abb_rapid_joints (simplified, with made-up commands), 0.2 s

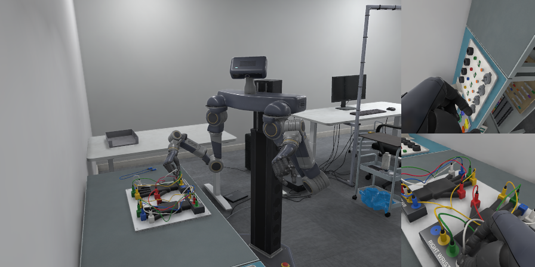R joints 69 7 -32 118 53 -106 -12, 366 -228 836, -9 52 -85, 99 17 0, 0, tips 17 39 124, 16 55 125, 6 45 63, -10 42 56, -22 42 51. L joints 96 44 -39 136 51 -104 -41, 320 448 995, 20 61 -77, -95 31 0, 11, tips 15 -28 124, 15 -66 126, 6 -43 74, -10 -40 66, -22 -39 60. Torso joints 500. Base. Camera 1198 1027 1451, -61 -76 -25, -77 63 -4
T_ROB_R: MoveAbsJ [68.9,7.4,-31.9,117.6,53.3,-105.5,-12.0], v10, fine, tool0;
T_ROB_R: g_MoveTo 0.0;
T_ROB_R: Set_thumb [16.9,39.3,124.0];
T_ROB_R: Set_index [16.5,55.2,124.8];
T_ROB_R: Set_middle [6.4,45.2,62.8];
T_ROB_R: Set_ring [-10.4,42.1,56.3];
T_ROB_R: Set_little [-21.9,41.7,51.0];
T_ROB_L: MoveAbsJ [95.7,43.5,-38.8,136.1,50.8,-103.8,-40.9], v10, fine, tool0;
T_ROB_L: g_MoveTo 11.2;
T_ROB_L: Set_thumb [15.1,-28.2,124.1];
T_ROB_L: Set_index [15.1,-65.6,125.7];
T_ROB_L: Set_middle [6.4,-43.2,74.1];
T_ROB_L: Set_ring [-10.1,-40.3,66.2];
T_ROB_L: Set_little [-21.5,-39.4,59.7];
Set_torso [500.3];
Set_base [0.0,0.0,0.0];

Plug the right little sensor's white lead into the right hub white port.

T_ROB_R: MoveAbsJ [68.7,7.8,-31.8,118.0,53.6,-105.8,-11.3], v20, fine, tool0;
T_ROB_R: Set_thumb [17.0,59.9,115.3];
T_ROB_R: Set_index [20.1,36.1,116.4];
T_ROB_R: Set_middle [6.4,45.2,62.6];
T_ROB_R: Set_ring [-10.6,42.3,56.2];
T_ROB_R: Set_little [-21.2,41.0,51.0];
T_ROB_L: MoveAbsJ [95.7,43.6,-38.7,136.1,50.9,-103.8,-40.9], v10, fine, tool0;
T_ROB_L: g_MoveTo 11.3;
T_ROB_L: Set_thumb [15.1,-28.8,124.3];
T_ROB_L: Set_index [14.6,-65.7,125.7];
T_ROB_L: Set_middle [6.3,-43.3,74.3];
T_ROB_L: Set_ring [-10.1,-40.4,66.5];
T_ROB_L: Set_little [-21.0,-39.5,59.1];
Set_base [0.0,-0.1,0.0];
